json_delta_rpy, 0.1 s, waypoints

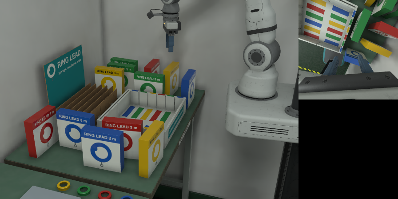R 439 -156 294, -1 0 -100, 33 -94 0, 54. Base. Camera 192 1380 772, 19 -88 -43, -98 -22 1

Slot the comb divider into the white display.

{"arm": {"position": {"x": 71.9, "y": 49.8, "z": -50.4}, "rotation": {"roll": 0.4, "pitch": -0.4, "yaw": 19.7}, "grip": 0.16}}
